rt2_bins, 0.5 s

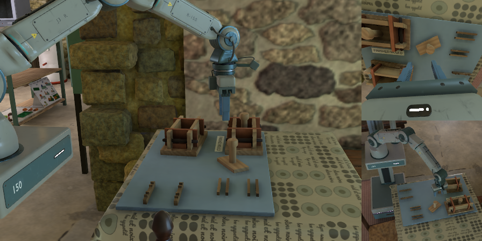R 567 429 898, 0 0 -100, 21 -98 0, 51. Camera 651 -784 1249, -17 94 -29, 99 17 -3

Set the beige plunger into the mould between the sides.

0 143 110 98 128 128 136 138
